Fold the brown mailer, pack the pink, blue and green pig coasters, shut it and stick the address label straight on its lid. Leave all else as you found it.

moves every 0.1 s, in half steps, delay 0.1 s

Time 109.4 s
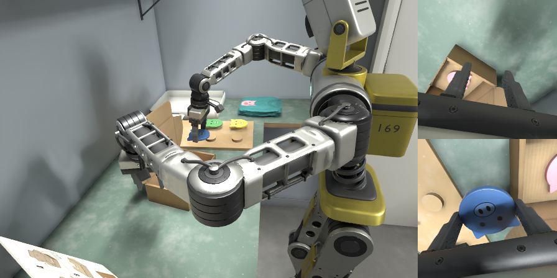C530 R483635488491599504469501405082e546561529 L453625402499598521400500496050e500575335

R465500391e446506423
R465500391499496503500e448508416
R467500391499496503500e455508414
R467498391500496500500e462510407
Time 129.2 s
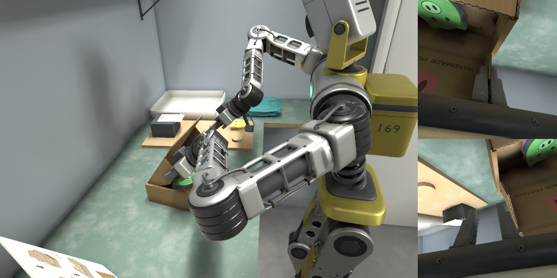C530 R495624480434572522460491409030e547554528 L461632424431567529462501408002e500584337

R499494496436494478500
R494492489434494477500
R494492487434494477500
R494488487432494478503
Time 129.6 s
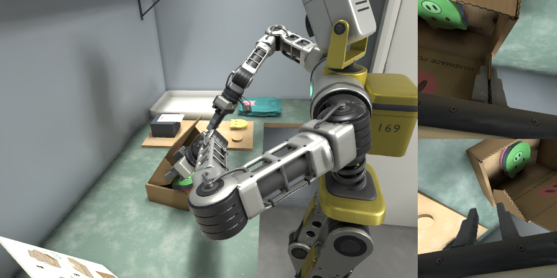C530 R495622480446582482460456419030e566556543 L461632424432567529462501408002e500584337

R493486485432494478500e539548523
R494482487433494480500e531562519
R496482489434494477500
R496480489434494477500
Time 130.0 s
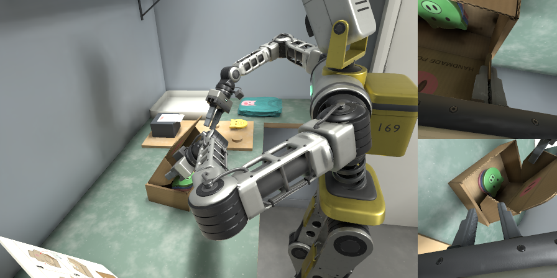C530 R494619478459570442454429447033e575565548 L461632424432567529462501408002e500584337

R496480487432492478500
R494476489433492480500
R493474492433494480500e491582486
R494472494432494478503e491596478
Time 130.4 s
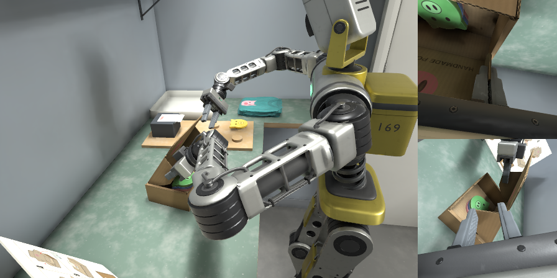C530 R493614476472539413443420482033e576579548 L461632424432567529462501408002e500584337

R494474496432494478500e491594471
R493474498433494480500e490590463
R491474499434494477500e491596452
R492476501438494478500e494598443
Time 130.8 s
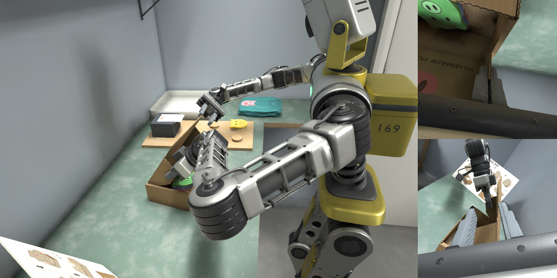C530 R491609476479496402431430518036e574598542 L461632424432567529462501408002e500584337

R494486502460496488500e497564459
Re499524484
hold
hold
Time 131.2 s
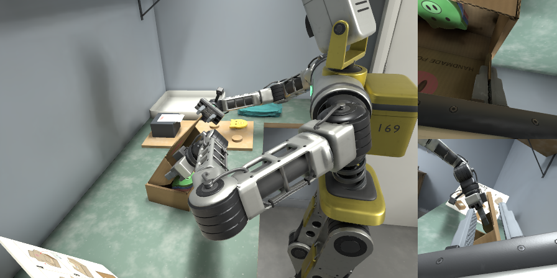C530 R490606476480475405426441531036e573611534 L461632424432567529462501408002e500584337

R494494481499500498494e496508493
R488486464499500498488e490516482
R486484456e488520476
R485486461500500500488e488520476
